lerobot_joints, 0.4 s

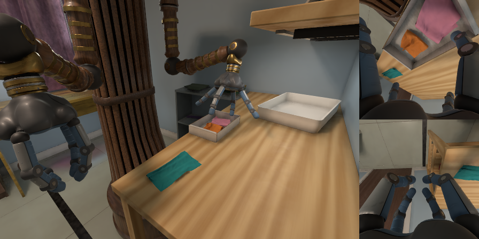R joints 10 -7 29 119 13 -101 -80, 450 -499 934, 26 0 -96, 67 71 19, 32, tips 0 -26 179, 26 0 179, 0 26 179, -26 0 179. L joints 22 -4 -24 112 19 -106 -81, 497 118 901, 0 -34 -94, -2 94 -34, 195, tips 0 110 179, 144 0 160, 0 -110 179, -144 0 160. Torso joints 552. Base. Camera 825 -540 1178, -62 68 -40, 75 66 -4
{"right_j1.pos": 9.9, "right_j2.pos": -6.8, "right_j3.pos": 28.9, "right_j4.pos": 119.5, "right_j5.pos": 13.0, "right_j6.pos": -100.8, "right_j7.pos": -80.0, "right_grip.pos": 16, "right_thumb_x.pos": 0.0, "right_thumb_y.pos": -25.9, "right_thumb_z.pos": 178.8, "right_index_x.pos": 25.9, "right_index_y.pos": -0.1, "right_index_z.pos": 179.1, "right_middle_x.pos": 0.1, "right_middle_y.pos": 25.6, "right_middle_z.pos": 178.5, "right_ring_x.pos": -26.2, "right_ring_y.pos": 0.0, "right_ring_z.pos": 178.6, "left_j1.pos": 21.7, "left_j2.pos": -4.5, "left_j3.pos": -23.9, "left_j4.pos": 112.0, "left_j5.pos": 18.6, "left_j6.pos": -106.1, "left_j7.pos": -81.3, "left_grip.pos": 100, "left_thumb_x.pos": 0.0, "left_thumb_y.pos": 109.7, "left_thumb_z.pos": 178.6, "left_index_x.pos": 143.6, "left_index_y.pos": -0.2, "left_index_z.pos": 159.8, "left_middle_x.pos": -0.2, "left_middle_y.pos": -110.0, "left_middle_z.pos": 178.8, "left_ring_x.pos": -143.8, "left_ring_y.pos": 0.2, "left_ring_z.pos": 159.6, "t1.pos": 551.6, "forward.pos": 0.0, "left.pos": 0.0, "turn_left.pos": 0.0}

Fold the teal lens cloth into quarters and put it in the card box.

{"right_j1.pos": 9.9, "right_j2.pos": -6.8, "right_j3.pos": 28.9, "right_j4.pos": 119.4, "right_j5.pos": 13.0, "right_j6.pos": -100.8, "right_j7.pos": -80.0, "right_grip.pos": 16, "right_thumb_x.pos": 0.0, "right_thumb_y.pos": -25.8, "right_thumb_z.pos": 178.7, "right_index_x.pos": 25.7, "right_index_y.pos": -0.1, "right_index_z.pos": 179.1, "right_middle_x.pos": 0.0, "right_middle_y.pos": 26.3, "right_middle_z.pos": 178.6, "right_ring_x.pos": -26.1, "right_ring_y.pos": 0.1, "right_ring_z.pos": 178.7, "left_j1.pos": 21.2, "left_j2.pos": -3.7, "left_j3.pos": -24.2, "left_j4.pos": 113.9, "left_j5.pos": 19.3, "left_j6.pos": -108.5, "left_j7.pos": -79.5, "left_grip.pos": 100, "left_thumb_x.pos": 0.0, "left_thumb_y.pos": 110.2, "left_thumb_z.pos": 178.7, "left_index_x.pos": 146.4, "left_index_y.pos": -0.2, "left_index_z.pos": 157.1, "left_middle_x.pos": -0.2, "left_middle_y.pos": -109.4, "left_middle_z.pos": 179.0, "left_ring_x.pos": -147.2, "left_ring_y.pos": 0.2, "left_ring_z.pos": 156.2, "t1.pos": 551.6, "forward.pos": 0.2, "left.pos": -0.1, "turn_left.pos": 0.0}
